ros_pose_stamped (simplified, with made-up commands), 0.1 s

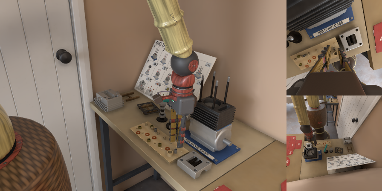R 548 -197 69, 0 0 -100, -61 -79 0, 26. Base. Camera -58 -507 562, 71 54 -44, 61 -79 0
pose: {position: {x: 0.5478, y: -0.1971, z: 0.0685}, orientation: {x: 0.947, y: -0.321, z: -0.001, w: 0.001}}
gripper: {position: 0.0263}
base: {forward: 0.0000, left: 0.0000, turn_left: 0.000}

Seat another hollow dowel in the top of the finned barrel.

pose: {position: {x: 0.5489, y: -0.1979, z: 0.0526}, orientation: {x: 0.941, y: -0.339, z: 0.004, w: 0.000}}
gripper: {position: 0.0195}
